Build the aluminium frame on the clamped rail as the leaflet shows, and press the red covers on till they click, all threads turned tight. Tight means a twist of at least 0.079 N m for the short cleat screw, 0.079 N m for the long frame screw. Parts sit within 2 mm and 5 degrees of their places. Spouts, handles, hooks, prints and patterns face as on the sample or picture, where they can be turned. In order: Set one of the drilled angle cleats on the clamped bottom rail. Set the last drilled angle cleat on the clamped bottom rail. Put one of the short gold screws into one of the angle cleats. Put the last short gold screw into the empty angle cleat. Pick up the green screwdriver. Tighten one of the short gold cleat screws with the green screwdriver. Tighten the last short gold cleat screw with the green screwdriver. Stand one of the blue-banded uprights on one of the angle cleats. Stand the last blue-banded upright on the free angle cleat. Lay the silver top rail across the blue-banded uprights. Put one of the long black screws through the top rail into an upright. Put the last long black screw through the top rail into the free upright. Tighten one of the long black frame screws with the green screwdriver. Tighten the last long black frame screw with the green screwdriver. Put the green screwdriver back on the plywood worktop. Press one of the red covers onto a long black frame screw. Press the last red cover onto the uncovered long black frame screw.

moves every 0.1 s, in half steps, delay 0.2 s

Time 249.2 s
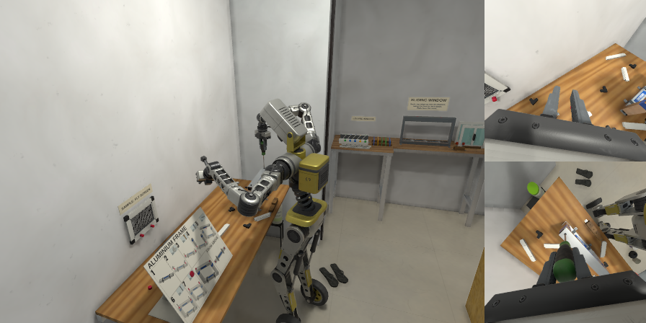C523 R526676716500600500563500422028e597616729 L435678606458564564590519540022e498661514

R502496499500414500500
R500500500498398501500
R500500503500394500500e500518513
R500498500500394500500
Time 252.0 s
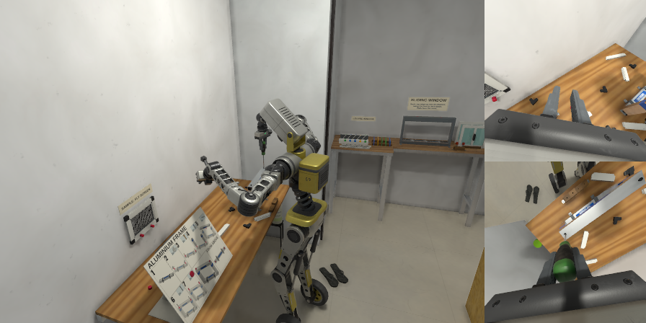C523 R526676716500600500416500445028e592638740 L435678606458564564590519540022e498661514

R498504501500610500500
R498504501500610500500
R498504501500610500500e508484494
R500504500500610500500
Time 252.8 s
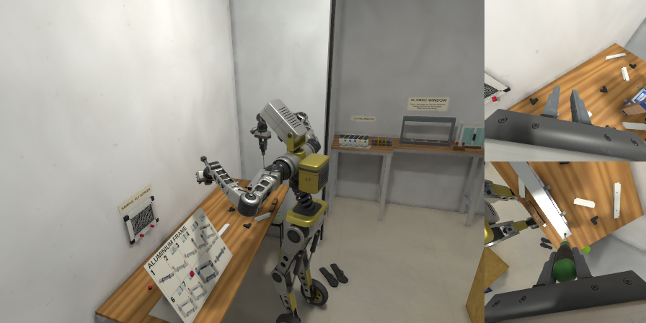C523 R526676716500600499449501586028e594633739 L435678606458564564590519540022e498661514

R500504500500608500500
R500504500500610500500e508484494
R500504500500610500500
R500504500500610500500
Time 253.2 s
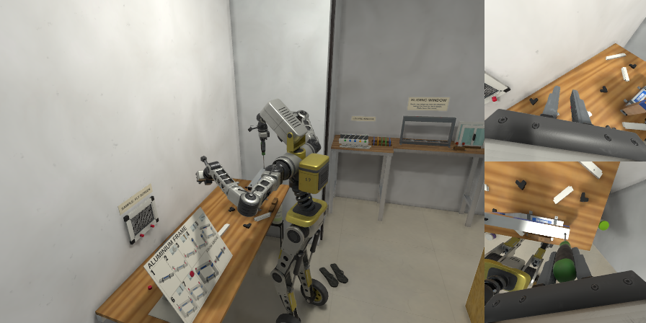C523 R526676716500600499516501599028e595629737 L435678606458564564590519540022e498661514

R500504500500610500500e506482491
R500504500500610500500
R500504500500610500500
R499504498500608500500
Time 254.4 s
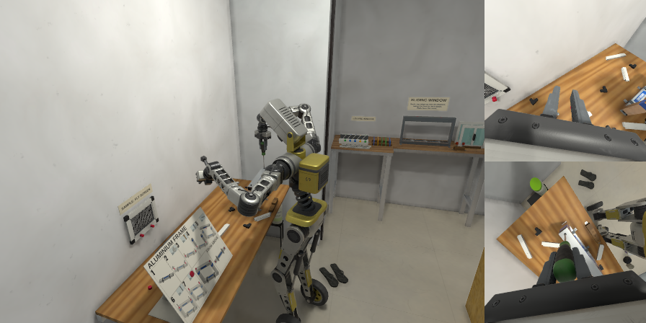C523 R526676716500600500562500422028e597617730 L435678606458564564590519540022e498661514

hold
R500496500500496500500
R500490500500484500500
R500490500500450500500
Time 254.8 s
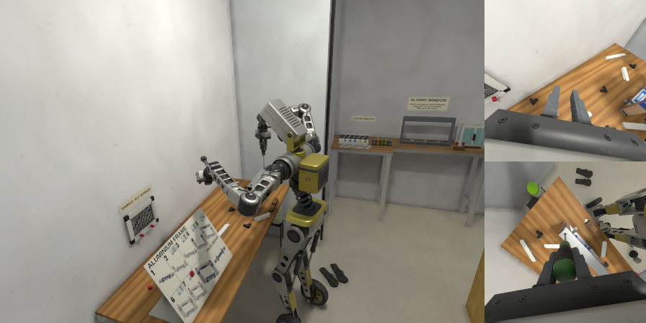C523 R526676716500600500564500423028e597617730 L435678606458564564590519540022e498661514

R500496500500414500500
R500500500500396500500
R500500500500394500500e498518511
R501500502500394500500
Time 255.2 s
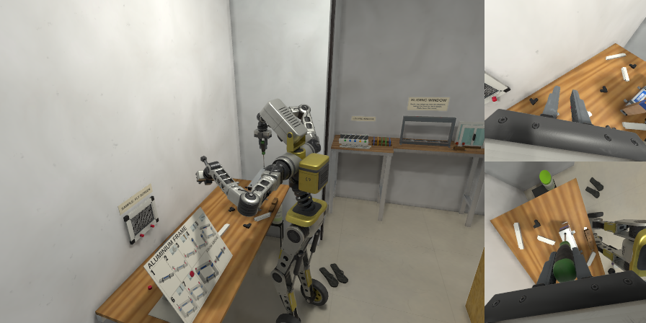C523 R526675716500600500597500476028e597621732 L435678607458564564590519540022e498661514

R500498500500394500500
R500500500500394500500e497518510
R498500501500392500500
R500500500500392500500
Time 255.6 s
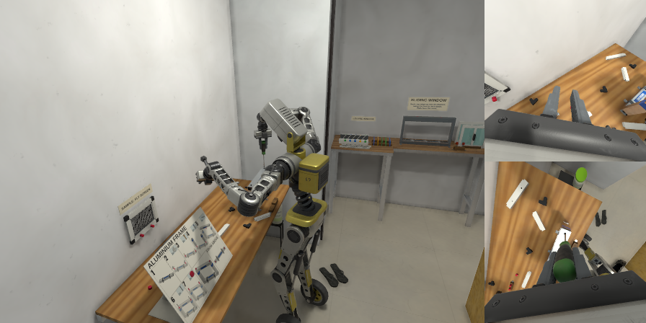C523 R527675716500600500590500544028e596625735 L435678607458564564590519540022e498661514

R500500500500394500500e496514508
R501500502500394500500
R500500500500394500500
R498500501500392500500
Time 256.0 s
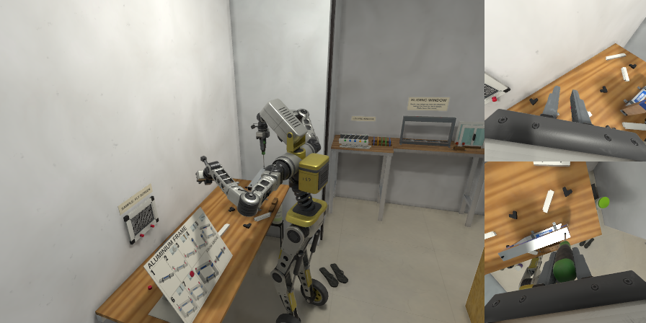C523 R527675716500600500521500598028e595628737 L435678606458564564590519540022e498661514

R498500501500392500500e496512505
R500500500500394500500
R500498500500394500500
R500500500500392500500
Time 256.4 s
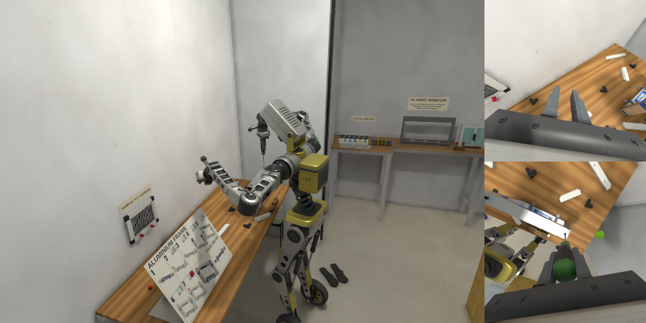C523 R526675716500600500444500583028e594632738 L435678606458564564590519540022e498661514

R499500498500394500500e495510504
R499500498500394500500
R499498498500392500500
R500500500500392500500e495510504
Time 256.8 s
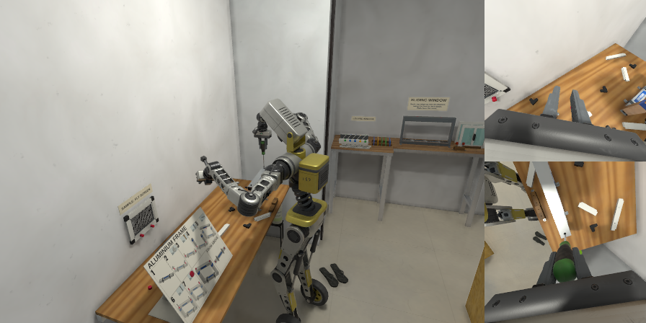C523 R526675716500600500402500518028e593635739 L435678606458564564590519540022e498661514

R500500500500394500500
R500500500500394500500
R500502500502400499500
R500506500502438499500
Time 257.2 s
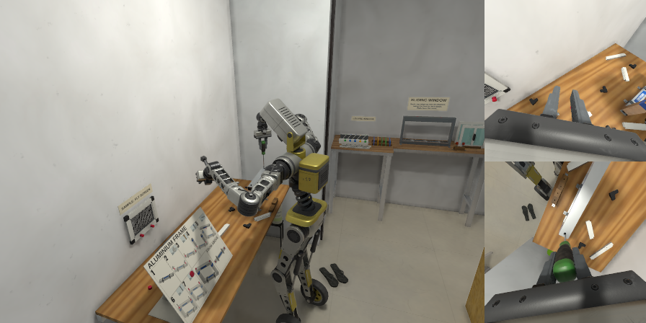C523 R526675716500600500419500442028e592638740 L435678606458564564590519540022e498661514

R500510497500484500500
R500508500500540500500e506492498
R500506500500586500500e508486497
R498504501500606500500
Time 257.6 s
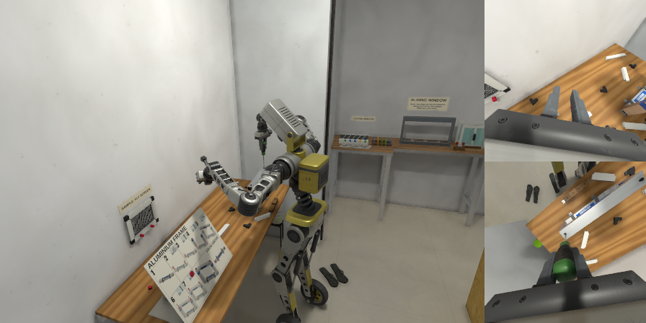C523 R526676716500600500417500445028e592638741 L435678606458564564590519540022e498661514

R500504503500608500500
R501504502500610500500e506488495
R501504502500610500500
R500504500500610500500
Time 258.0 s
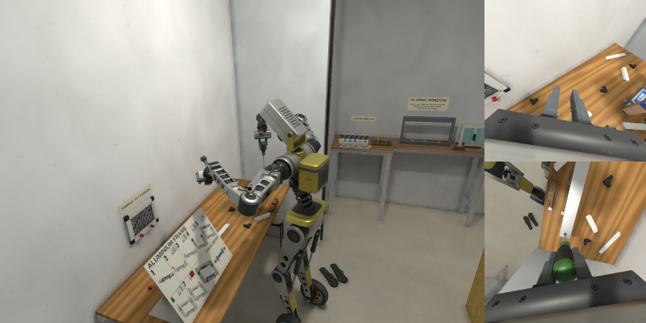C523 R526676716500600500402500522028e593636740 L435678606458564564590519540022e498661514

R500504500500610500500e506486495
R500504500500608500500
R500504500500608500500
R500504500500610500500e506486495
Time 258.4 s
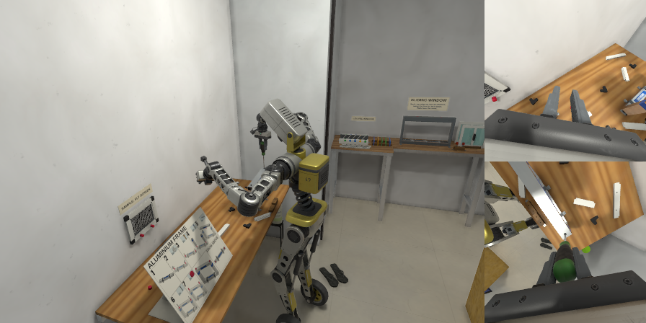C523 R526676716500600500448500586028e594633739 L435678606458564564590519540022e498661514

R500504500500610500500
R500504500500610500500
R500504500500608500500e507482492
R500504500500608500500
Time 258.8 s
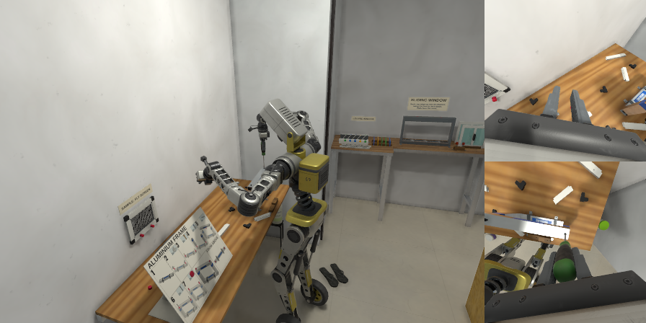C523 R526676716500600500517500599028e595630738 L435678606458564564590519540022e498661514

R500504500500610500500
R500504500500610500500e506482491
R500504500500608500500
R500504500500608500500
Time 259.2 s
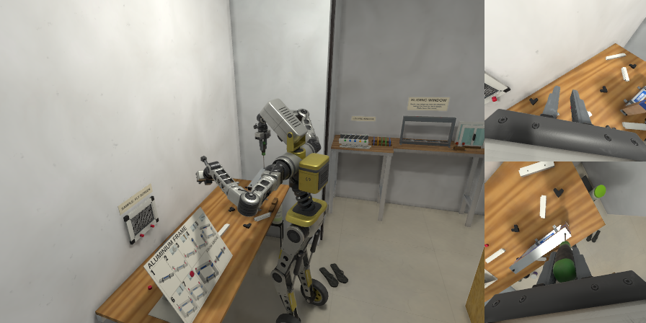C523 R526677716500600500588500547028e596626736 L435678606458564564590519540022e498661514

R500504500500610500500
R499504498500610500500e503478488
R499504498500608500500
R500504500500608500500
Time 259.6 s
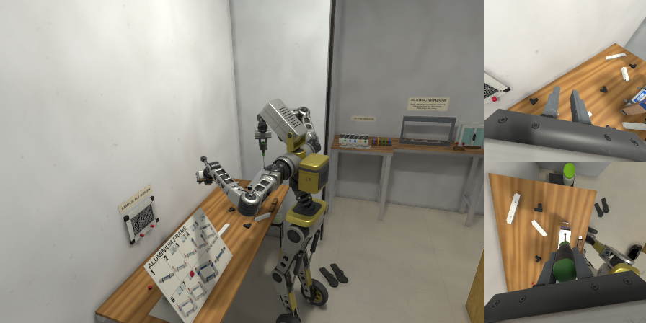C523 R526677716500600500595500469028e597622734 L435678606458564564590519540022e498661514

R500504500500602500500e502478486
R500504500500564500500
R500504500500524500500
hold
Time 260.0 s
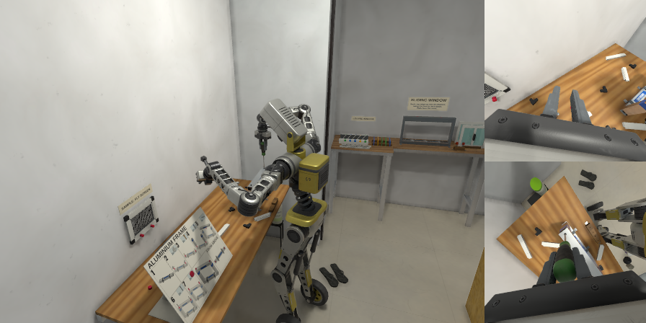C523 R526677716500600501562500422028e597618731 L435678606458564564590519540022e498661514

hold
R500496500500496500500
R500490500500486500500
R500490500500450500500
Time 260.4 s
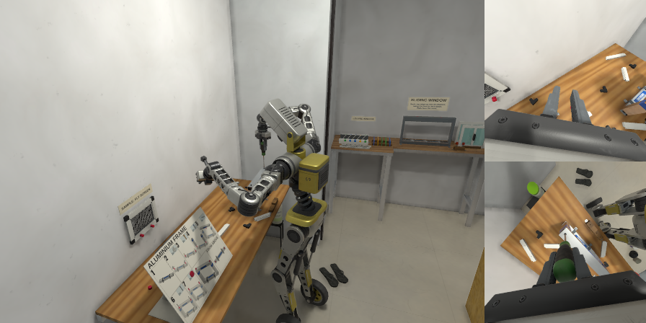C523 R526676716500600500564500423028e597618731 L435678606458564564590519540022e498661514

R500496500500414500500
R500500500500396500500
R501500502500394500500e498518511
R500500500500394500500
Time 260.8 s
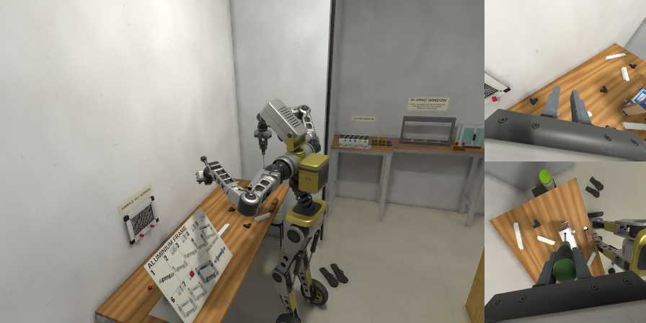C523 R526675716500600500594500466028e597622733 L435678606458564564590519540022e498661514

R500498500500394500500
R500500500500392500500
R500500500500392500500e498514507
R500500500500394500500
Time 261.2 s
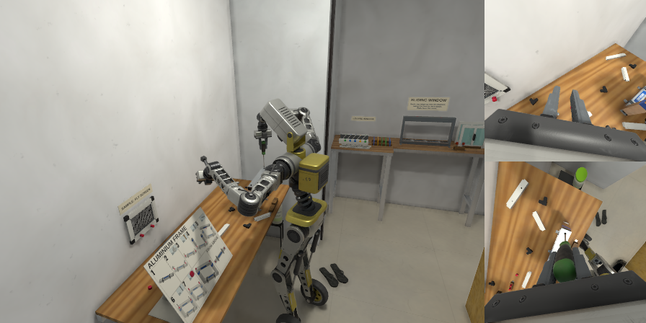C523 R527675716500600500590500544028e596626736 L435678606458564564590519540022e498661514

R500500500500394500500
R500500503500394500500
R500500503500392500500e498514507
R500500500500392500500
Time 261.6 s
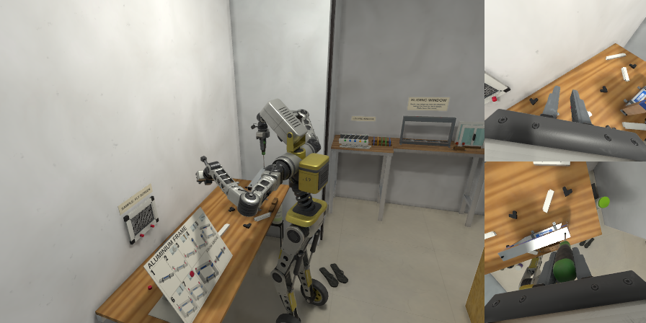C523 R526675716500600500521500598028e595630737 L435678606458564564590519540022e498661514

R499498498500394500500
R500500500500394500500e494512505
R500500500500394500500
R499500498500392500500
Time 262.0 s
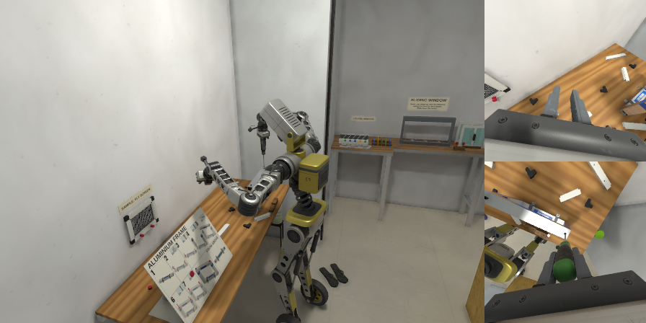C523 R526675716500600500444500583028e594632739 L435678607458564564590519540022e498661514

R500500500500392500500
R500500500500394500500e495512504
R500500500500394500500
R499500498500392500500e494508502
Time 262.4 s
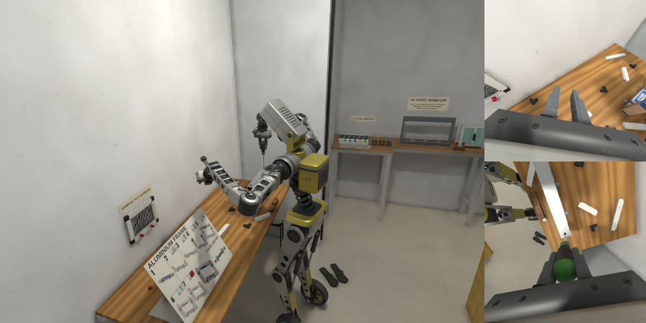C523 R526675716500600500404500528028e593636740 L435678607458564564590519540022e498661514

R499500498500392500500
R500500500500394500500
R500500500502402499500
R500506500502438499500
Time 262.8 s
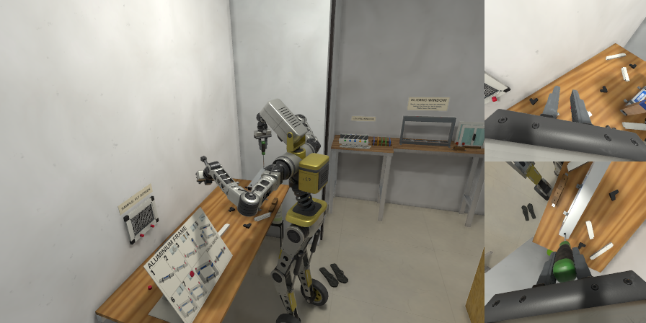C523 R526676716500600500418500442028e592639741 L435678606458564564590519540022e498661514

R500512500500484500500
R500508500500540500500e504496499
R500506500500586500500e506484495
R498504501500606500500
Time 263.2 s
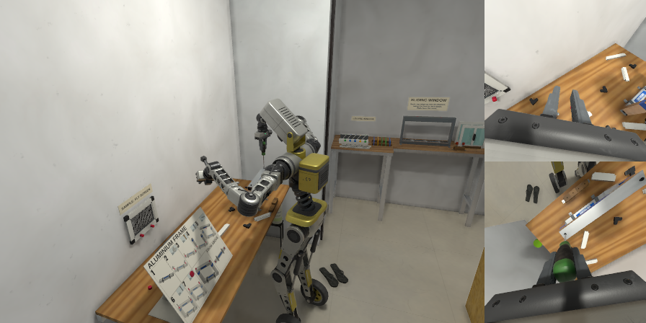C523 R526677716500600500417500445028e591640741 L435678606458564564590519540022e498661514

R500504503500608500500
R501504502500610500500
R501504502500610500500e508488497
R500504500500610500500
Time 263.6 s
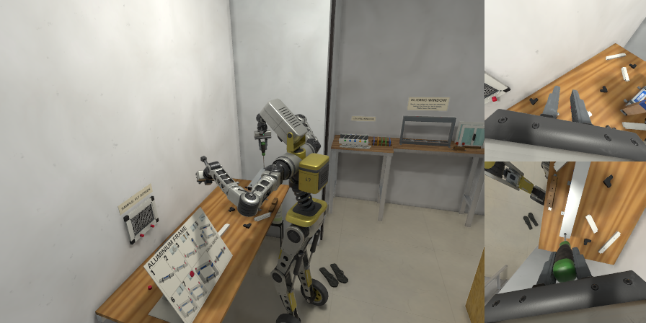C523 R526677716500600500401500512028e592637740 L435678606458564564590519540022e498661514

R500504500500610500500
R500504500500610500500e506486495
R500504500500610500500
R500504500500610500500
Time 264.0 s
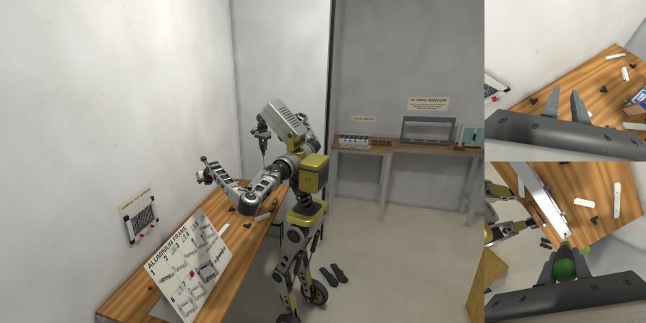C523 R526677716500600500449500586028e594634739 L435678606458564564590519540022e498661514

R500504500500608500500e508484494
R500504500500608500500
R500504500500610500500
R500504500500610500500e507482492
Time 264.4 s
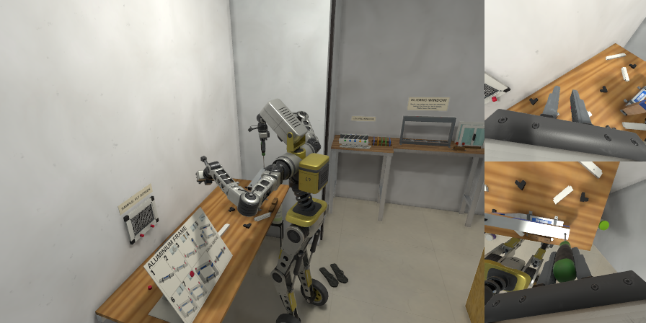C523 R526677716500600500516500599028e595631738 L435678606458564564590519540022e498661514

R500504500500610500500
R500504500500608500500
R500504500500608500500
R500504500500610500500e504480489
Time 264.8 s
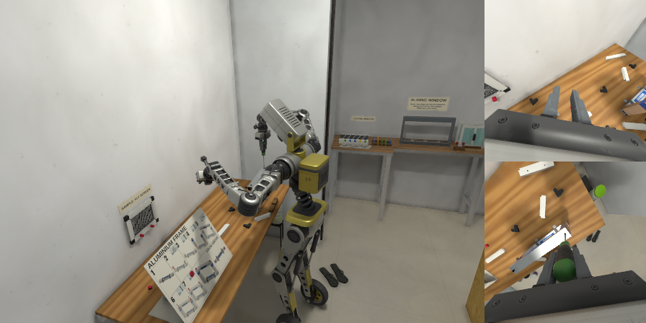C523 R527677716500600500583500556028e596627736 L435678606458564564590519540022e498661514

R499504498500610500500
R499504498500608500500
R500504500500608500500
R500504500500610500500e503478488
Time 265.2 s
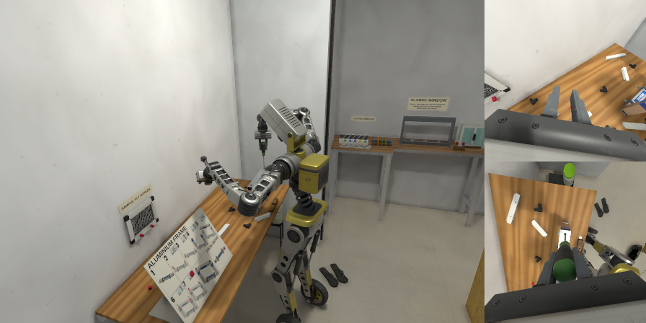C523 R526677716500600500595500469028e596624734 L435678606458564564590519540022e498661514

R500504500500602500500
R500504500500564500500
R500504500500524500500
hold
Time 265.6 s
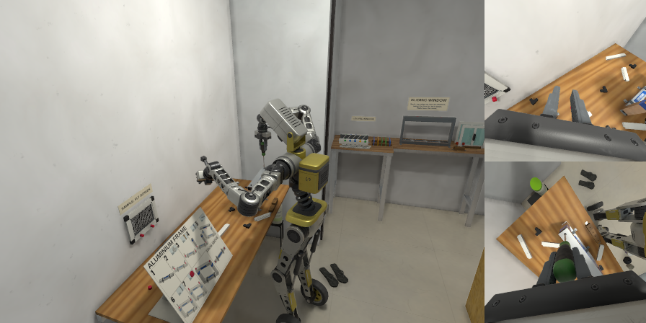C523 R526677716500600500563500423028e597620732 L435678606458564564590519540022e498661514

hold
R500496500500496500500
R500490500500486500500
R500490500500450500500
